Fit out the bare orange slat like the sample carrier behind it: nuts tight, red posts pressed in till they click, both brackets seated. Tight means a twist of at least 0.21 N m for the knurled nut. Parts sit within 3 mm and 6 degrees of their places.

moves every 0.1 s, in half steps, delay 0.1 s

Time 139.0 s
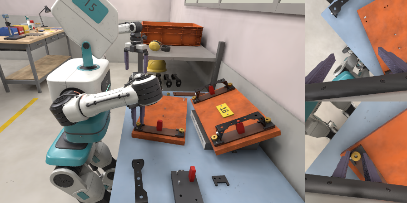C528 R485649459500600500567500574035e498565387 L476601539500600500588500452128e417551582

R500500500500390500500
R500500500500390500500
R500500500500392500500e506518498
R500502500500392500500
R499500501499390501500
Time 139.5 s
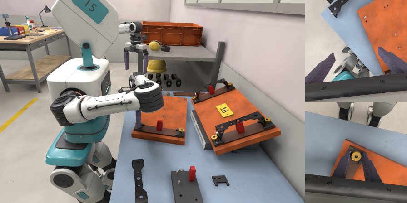C528 R485649459500600501470499595035e500571385 L476601539500600500588500452128e417551582

R500500500500390500500
R500500500500392500500e503512500
R500500500499400499465
R500502500499438499500
R500504500500486500500
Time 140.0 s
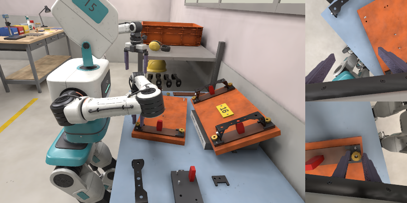C528 R485649459500600500407500537035e501575386 L476601539500600500588500452128e417551582

R500502500500544500500
R500500500500588500500
R500500500500606500500e496482498
R500500500500608500500
R500500500500608500500
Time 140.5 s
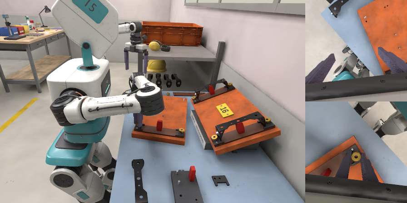C528 R485649459500600500456500590026e500572386 L476601539500600500588500452128e417551582

R500500500500608500500e494476502
R500500500500608500500
R500500500500610500500
R500500500500610500500
R500500500500608500500e491474505
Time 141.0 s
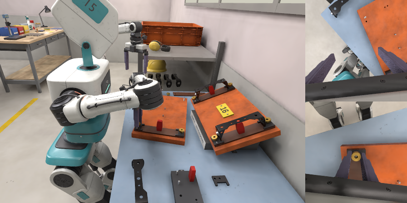C528 R485649459500600500555500584026e499566386 L476601539500600500588500452128e417551582

R500500500500608500500
R500500500500608500500
R500500500500608500500
R500500500500608500500
R500500500500608500500e487468509
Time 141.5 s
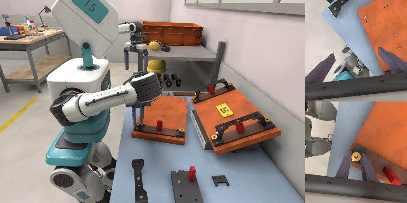C528 R485649459500600500600500496026e496560387 L476601539500600500588500452128e417551582

R500500500500610500500
R500500500500610500500
R500498500500608500500
R500498500500608500500
R500498500500608500500e479464516
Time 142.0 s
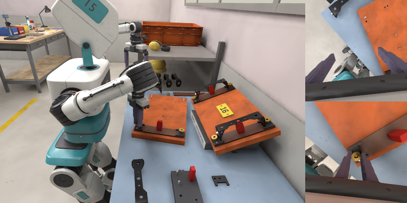C528 R485649459500600500547500412026e492552390 L476601539500600500588500452128e417551582

R500498500500608500500
R500498500500608500500
R500498500500608500500
R500498500500608500500
R500498500499608501500e467462526
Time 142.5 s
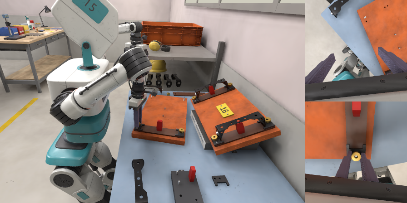C528 R485650459500600500449500414026e486542395 L476601539500600500588500452128e417551582

R500498500499608501500
R500498500499610499500
R500498500499602499510
R500498500500562500509e470476524
R500498500500522500500
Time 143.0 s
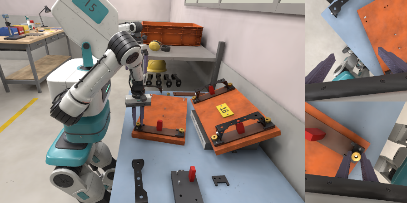C528 R485650459500600500401500486026e477533402 L476601539500600500588500452128e417551582

hold
hold
hold
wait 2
R500500500500454500500
R500500500500408500500
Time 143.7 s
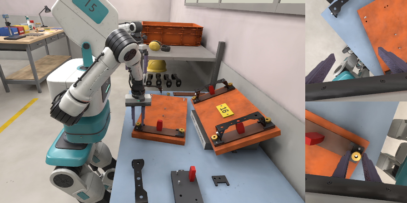C528 R485649459500600500403500474035e477534401 L476601539500600500588500452128e417551582

R501500499500392500500
R501500499500392500500
R500500500500392500500
R500500500500392500500
R500500500500392500500
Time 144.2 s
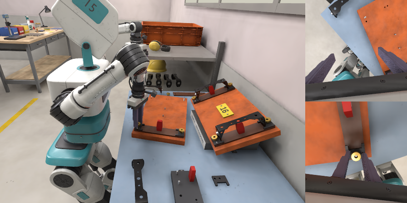C528 R485649459500600500473500404035e487544394 L476601539500600500588500452128e417551582

R500502500500390500500
R500502500500390500500
R500500500500392500500
R500500500500392500500e515526490
R500500500500392500500
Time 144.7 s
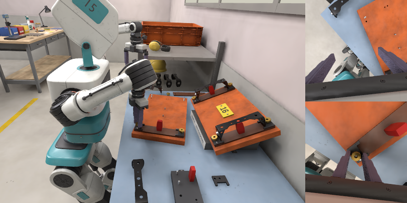C528 R485649459500600500569500428035e493553390 L476601539500600500588500452128e417551582

R500500500500392500500
R500500500500392500500
R500500500500392500500
R500500500500390500500e510522494
R500500500500390500500
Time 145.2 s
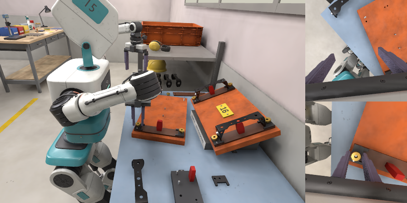C528 R485649459500600500597500523035e497561387 L476601539500600500588500452128e417551582

R499502501500392500500
R500502500499392501500
R500500500499392501500e506518498
R500498500500392500500
R500500500500390500500
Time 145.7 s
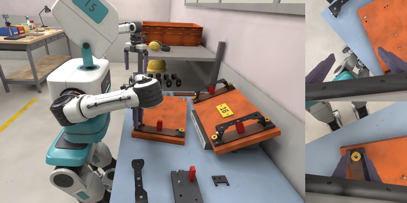C528 R485649459500600500530500595035e499567386 L476601539500600500588500452128e417551582

R500500500500390500500
R500500500500392500500
R500500500500392500500e503512500
R500500500500392500500
R500500500500390500500
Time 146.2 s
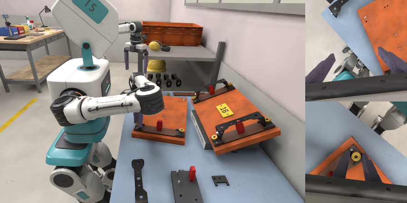C528 R485649459500600500433500574035e500572385 L476601539500600500588500452128e417551582

R500502500500398500465
R500502500499438499500
R500500500499488499500
R500500500500540500500
R500500500500580500500e497486503
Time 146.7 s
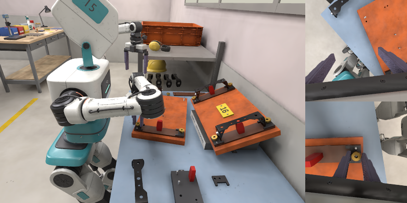C528 R485649459500600500412500547027e501575386 L476601539500600500588500452128e417551582

R500500500500598500500
R500500500500602500500e496480498
R500500500500602500500
R500500500500602500500
R500500500500602500500e494480500
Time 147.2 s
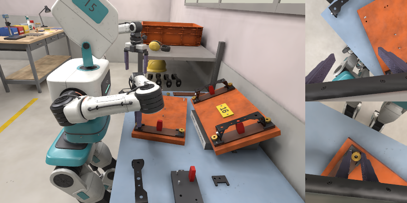C528 R485649459500600500487500599026e500570386 L476601539500600500588500452128e417551582

R500500500500600500500
R500500500500600500500
R500500500500602500500
R500500500500602500500e493474504
R500500500500600500500
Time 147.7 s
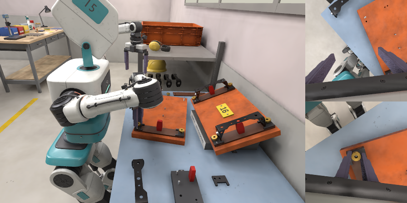C528 R485649459500600500574500567026e498564387 L476601539500600500588500452128e417551582

R500500500500600500500
R500500500500602500500
R500500500500602500500
R500500500500604500500e487470506
R500500500499604499500
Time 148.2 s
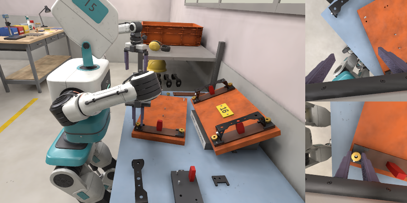C528 R485649459499600500598501478027e495558388 L476601539500600500588500452128e417551582

R500500500499602499500
R500498500501602499500
R500498500501604499500
R500498500500602500500e481466512
R501500501500598500500
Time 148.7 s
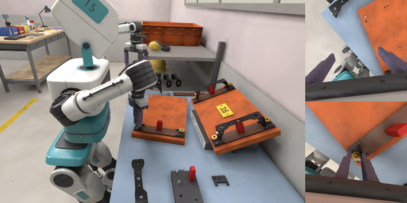C528 R485649459500600500538500408028e491550391 L476601539500600500588500452128e417551582

R501500501500570500500
R500500500500540500500
R500500500500522500500
R500500500500512500500
hold
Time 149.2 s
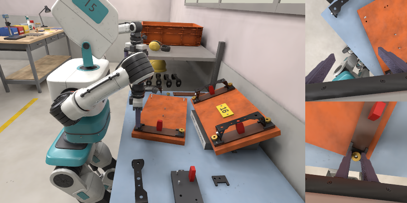C528 R485649459500600500501500400027e489547392 L476601539500600500588500452128e417551582

hold
R500500500500502500513
hold
hold
hold
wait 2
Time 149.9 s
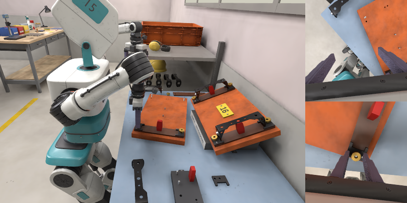C528 R485649459500600500500500400040e489547392 L476601539500600500588500452128e417551582

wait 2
R500488500
R499474499500498500507
R499454487499488501500
R500442470498476504500
R504442441500462506500
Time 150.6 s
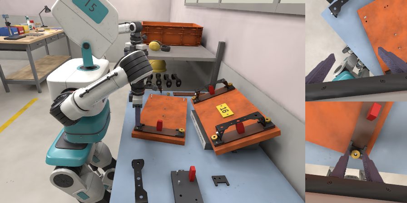C528 R485642457499600500506500400042e487545386 L476601539500600499588500452128e417551582

R504454414500450506500
R504470398498442507500
R504482393494438508500
R505492391494434508500e472532410
R506496388493430507500
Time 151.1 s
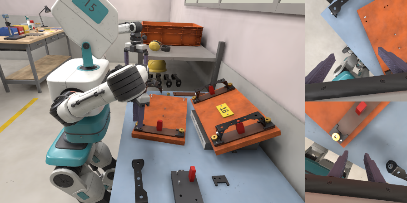C528 R486632432494600497555500416047e481552358 L476601539500600499588500452128e417551582

R504500387491430505500
R506500388491430505500
R508500389491432505500
R510500387490434504500e445538434
R508502389489438502500e437538438
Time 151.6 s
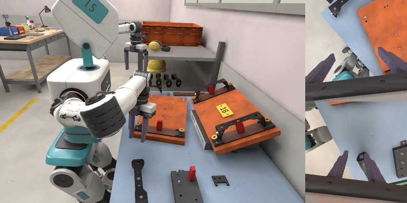C528 R488632401495599487595500467047e468564336 L476601539500600499588500452128e417551582

R510504393490444501500e433544442
R508512410492456499500e439544452
R506518428493468501500
R504520456494480500500
R504518480497488500500
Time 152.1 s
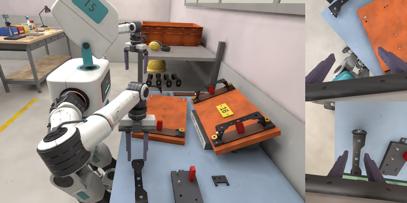C528 R490635377501598481600500509047e453575324 L476601539500600499588500452128e417551582

R503512495
hold
hold
hold
R499500499
hold
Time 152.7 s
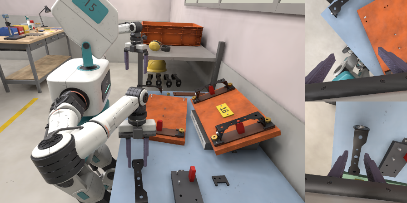C528 R490637376502598480599500513047e452576324 L476601539500600500588500452128e417551582

R500500500
hold
R501502501
R500510500
R501522499
R501538499500498500500
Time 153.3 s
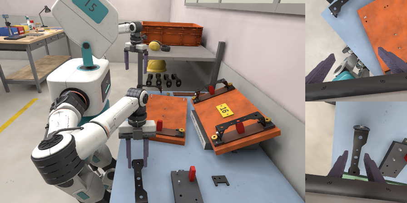C528 R490639376502598480599500513047e452577324 L476601539500600500588500452128e417551582

R501548499
R500542500
R500528500
R500514500
hold
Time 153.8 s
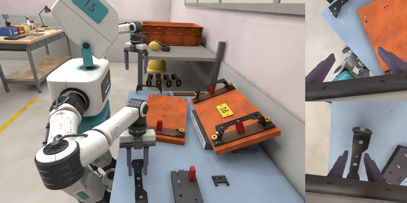C528 R491648375502598480599500514047e453580323 L476601539500600500588500452128e417551582

hold
hold
R500500500499500499460
R500500500499500499460
R500500500500500500460
R500500500501500501461
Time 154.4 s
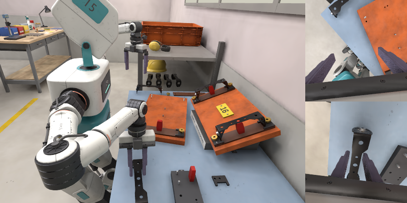C528 R491648376503598479599500514028e453580323 L476601539500600500588500452128e417551582

hold
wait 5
R500496500
R500488500500502500500
R503464503499510499500
R504442510499520499500e512466511
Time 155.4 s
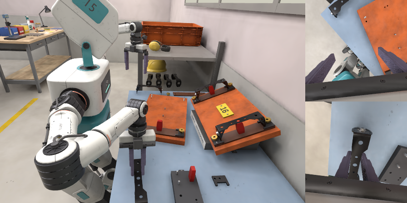C528 R491647375502598480599500512028e453579324 L476601539500600500588500452128e417551582

R510424526500532500500
R517416544500546500500
R524428564499554501500
R530446580497558500500
R537466590499562499500
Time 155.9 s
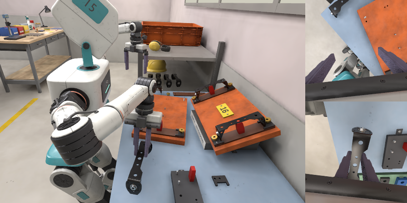C528 R495627387493598480596501472028e468563336 L476601539500600500588500452128e417551582

R539478596500566497500e562454579
R538488597501568499500e555462580
R539496599501570499500e550472578
R539500599500570497500
R540500600500568497500
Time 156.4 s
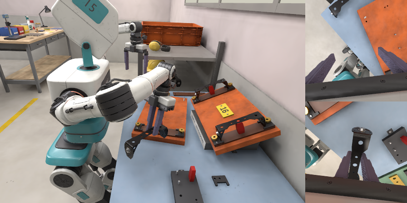C528 R505623414482598488559500419028e483554358 L476601539500600500588500452128e417551582

R540500600501566499500
R542500599500564500500
R542504596499558499500
R541506592500552497500
R535512579501542499500e514502565
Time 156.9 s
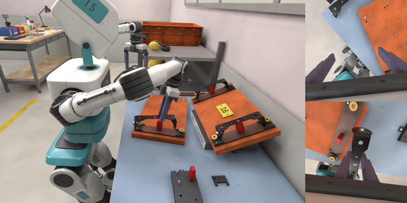C528 R516623442479598499503499400028e492553381 L476601539500600500588500452128e417551582

R528518558501530499500
R518518535501518499500
R509516516501510499500
R503510503
hold
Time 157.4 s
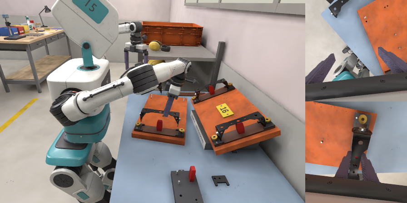C528 R522628453480598504482500402028e494555388 L476601539500600500588500452128e417551582

R501500499
hold
hold
hold
R500508500
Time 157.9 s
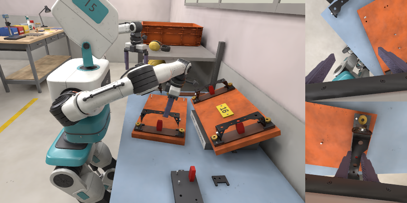C528 R522628453480598504482500402028e494555388 L476601539500600500588500452128e417551582

R500518500500500503500
R499532499
R500540500
R500534500
R500520500
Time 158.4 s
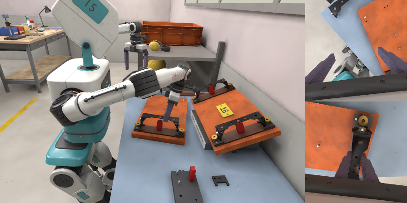C528 R522637453479598504482500402028e496559388 L476601539500600500588500452128e417551582

R500512500
R499508499
hold
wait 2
R501500501
R501504501
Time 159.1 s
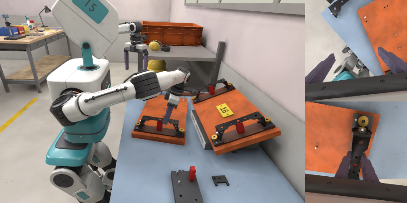C528 R522639453479598504482500402028e496560388 L476601539500600500588500452128e417551582

hold
hold
R499502499500500500513
hold
hold
hold
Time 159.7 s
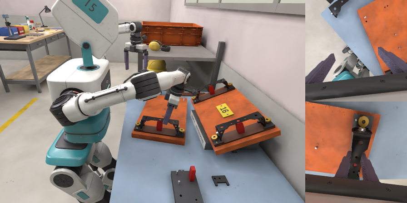C528 R522639453479598504482500402028e496560388 L476601539500600500588500452128e417551582

R500502500
hold
hold
hold
R500488500
R499474499500502500536
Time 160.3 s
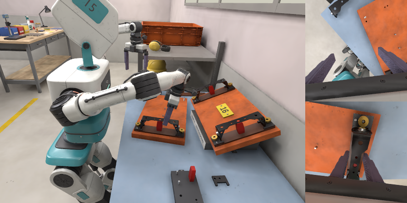C528 R522639453479598504482500402041e496560388 L476601539500600500588500452128e417551582

R490456485499504499500
R478448469500506497500
R461456444500510497500
R445474420499514496500
R438488411499516496500
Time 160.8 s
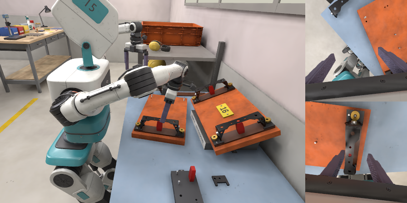C528 R515628444482598505475500403077e489552373 L476601539500600499588500452128e417551582

R436496410497518497500e439480404
R439500410497518497500e436486410
R438502411497518497500
R436502410496516496500
R439504410495516497500
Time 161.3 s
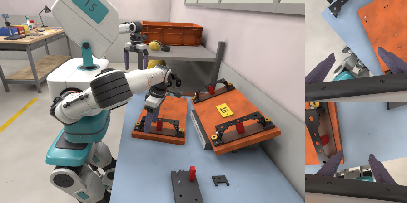C528 R498628419488599507459501409077e470550346 L476601539500600499588500452128e417551582

R448512423496514498500
R458520441497508500500
R474522462497504500500
R490518482499504501500
R496512493
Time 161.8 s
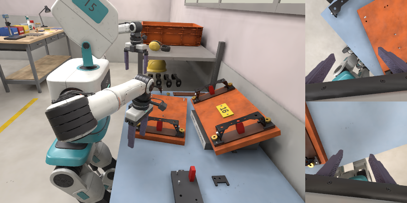C528 R487632403491599506451501413077e458558333 L476601539500600499588500452128e417551582

R499504499499500501500
hold
hold
B499500502
B498500507
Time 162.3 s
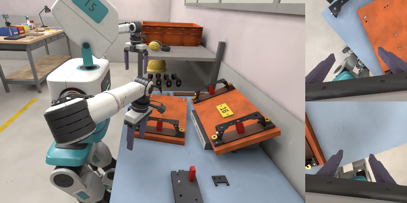C528 R487633403490599505451500413077e458558333 L476601539500600500588500452128e416551582

B495500515
B493500523
B491500531
L499500501 B489500539
R501500501 B486499546
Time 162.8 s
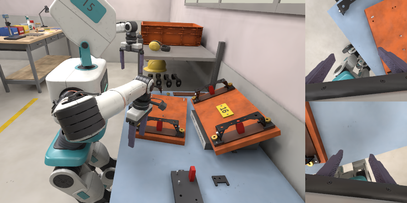C528 R487633409490599505458500409077e466558338 L466601544500600500592500460128e400551582

B484499553
B482499558
B481499563
B480499568
L497500500 B479498573
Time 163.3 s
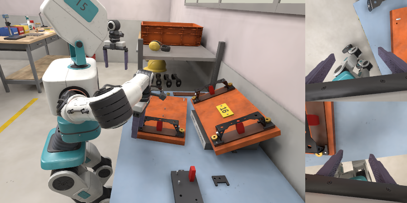C528 R486633426489599502479500402077e482558353 L435601553500600500598500481128e361551575

R499500501 L497500500501498501500 B478498576
B477498579
R500500500 B476499581
B476499581
B476498581
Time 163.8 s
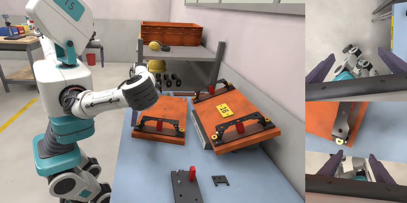C528 R479633447489599499509500400077e497557377 L392601553500600500599500512128e315551552

B476498581
B476498580
B477498577
B478498574
B479499570
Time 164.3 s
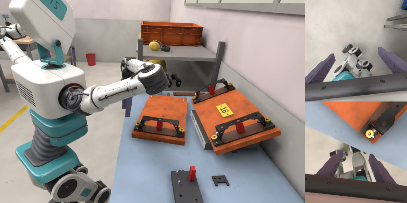C528 R465633466490599495539500408077e504557403 L351601541500600500591500541128e278551516

B480499566
B482499561
B484499555
L503500500 B486499549
L501500501 B488500542
